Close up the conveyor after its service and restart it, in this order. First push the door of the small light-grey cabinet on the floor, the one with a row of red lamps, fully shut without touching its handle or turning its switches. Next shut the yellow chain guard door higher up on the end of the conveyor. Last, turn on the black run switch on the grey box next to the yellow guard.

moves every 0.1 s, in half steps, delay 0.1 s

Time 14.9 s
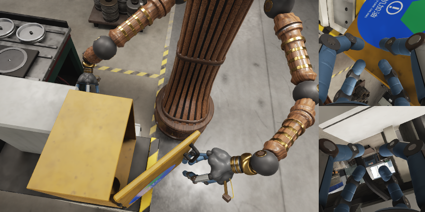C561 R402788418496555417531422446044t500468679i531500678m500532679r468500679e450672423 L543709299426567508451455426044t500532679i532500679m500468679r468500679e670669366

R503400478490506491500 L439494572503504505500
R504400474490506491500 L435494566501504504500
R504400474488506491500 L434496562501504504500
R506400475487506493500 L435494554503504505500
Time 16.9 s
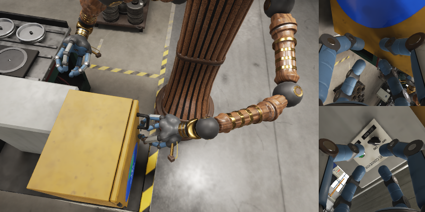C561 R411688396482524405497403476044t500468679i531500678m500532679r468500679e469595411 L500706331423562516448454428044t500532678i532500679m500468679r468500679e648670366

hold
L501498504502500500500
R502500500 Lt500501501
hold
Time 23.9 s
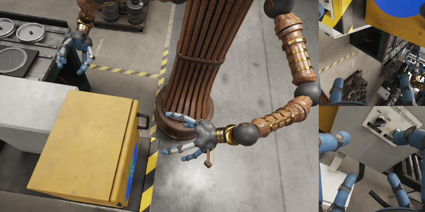C561 R411694407485529406404517521109t500435679i564500679m500564679r436500679e463599414 L534706326423562517448455428195t500610679i610500679m500390679r390500679e677675370

Rt500482500i519500500m500519500r481500500
Rt500482500i519500500m500519500r481500500
Rt500483500i518500500m500519500r481500500
Rt500483500i518500500m500518500r482500500
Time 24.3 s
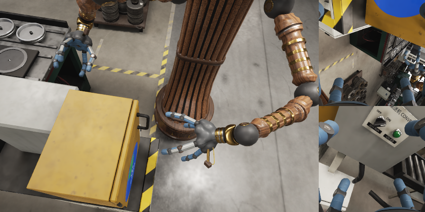C561 R411694407485529406404517520155t500412679i587500679m500587679r413500679e463599414 L534706326423562517448455428195t500610679i610500679m500390679r390500679e677675370

Rt500484499i517500499m500517499r483500499
Rt500490499
Rt500494500i505500500
Rt500498500
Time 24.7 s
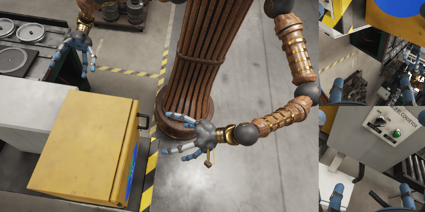C561 R411694407485529406404517520195t500391678i609500678m500609679r391500679e463599414 L534706326423562517448455428195t500610679i610500679m500390679r390500679e677675370

hold
hold
hold
hold
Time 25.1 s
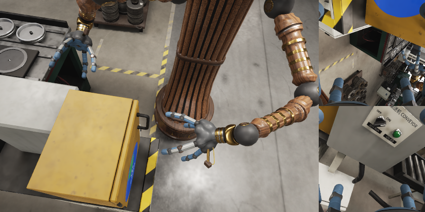C561 R411694407485529406404517520195t500390679i610500679m500610678r390500679e463599414 L534706326423562517448455428195t500610679i610500679m500390679r390500679e677675370

hold
hold
hold
hold
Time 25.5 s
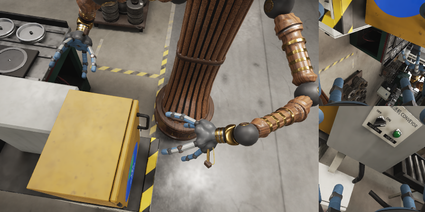C561 R411694407485529406404517520195t500390679i610500679m500610678r390500679e463599414 L534706326423562517448455428195t500610679i610500679m500390679r390500679e677675370

done
